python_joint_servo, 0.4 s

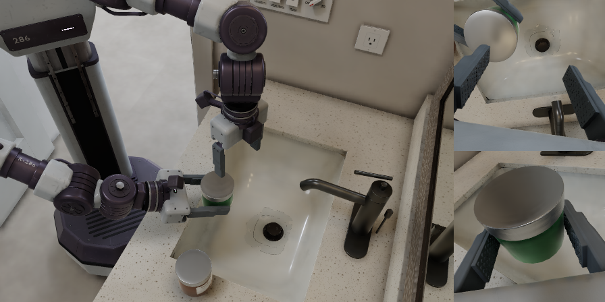R joints 77 1 -118 64 11 14 -95, 585 255 78, 15 94 -32, 99 -16 0, 69. L joints 116 -15 121 84 69 27 -137, 568 299 172, 0 0 -100, -35 94 0, 92. Torso joints 783. Camera 1038 75 854, -57 24 -79, 39 92 0
right.servo_j([1.350, 0.013, -2.053, 1.120, 0.193, 0.238, -1.652])
right.gripper.move(0.069)
left.servo_j([2.032, -0.259, 2.108, 1.471, 1.205, 0.477, -2.394])
left.gripper.move(0.092)
torso.move(0.783)

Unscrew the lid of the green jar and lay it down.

right.servo_j([1.347, -0.115, -2.029, 0.993, 0.155, 0.297, -1.632])
right.gripper.move(0.059)
left.servo_j([1.974, -0.264, 2.112, 1.472, 1.178, 0.423, -2.401])
